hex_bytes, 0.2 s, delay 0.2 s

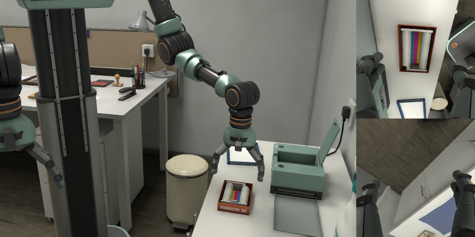R -297 354 562, 0 100 0, 87 0 50, 126, tips 0 -75 146, 12 74 147, -12 74 147. L 172 509 902, 0 100 0, -97 0 25, 115, tips 0 67 145, 12 -65 146, -12 -65 146. Camera 607, 0 35 94, 100 0 0

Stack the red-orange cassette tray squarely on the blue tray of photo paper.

8008008008008008000008008008008008008008008008007F97FA8DC7FC7FF81C155800800800800800800800800800
